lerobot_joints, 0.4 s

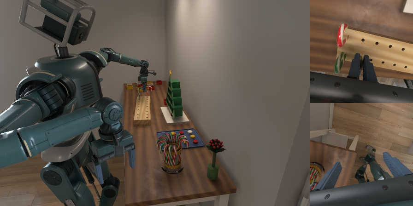R joints 112 90 -108 134 -87 93 -86, 301 -344 240, 0 0 -100, -77 -64 0, 96. L joints 65 97 -87 71 -80 72 158, 271 685 130, -4 0 -100, 9 -100 0, 8. Torso joints 475. Base. Camera 458 -819 679, -6 91 -40, 100 6 -3
{"right_j1.pos": 112.2, "right_j2.pos": 89.7, "right_j3.pos": -108.2, "right_j4.pos": 133.8, "right_j5.pos": -87.3, "right_j6.pos": 92.6, "right_j7.pos": -85.8, "right_grip.pos": 87, "left_j1.pos": 64.9, "left_j2.pos": 96.6, "left_j3.pos": -87.4, "left_j4.pos": 71.2, "left_j5.pos": -80.4, "left_j6.pos": 71.9, "left_j7.pos": 158.2, "left_grip.pos": 8, "t1.pos": 475.4, "forward.pos": 0.0, "left.pos": 0.0, "turn_left.pos": 0.0}

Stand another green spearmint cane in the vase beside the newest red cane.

{"right_j1.pos": 112.2, "right_j2.pos": 89.7, "right_j3.pos": -108.2, "right_j4.pos": 133.8, "right_j5.pos": -87.3, "right_j6.pos": 92.6, "right_j7.pos": -85.8, "right_grip.pos": 87, "left_j1.pos": 66.8, "left_j2.pos": 99.4, "left_j3.pos": -81.3, "left_j4.pos": 74.6, "left_j5.pos": -83.2, "left_j6.pos": 79.4, "left_j7.pos": 159.9, "left_grip.pos": 5, "t1.pos": 475.5, "forward.pos": 0.0, "left.pos": 0.0, "turn_left.pos": 0.0}
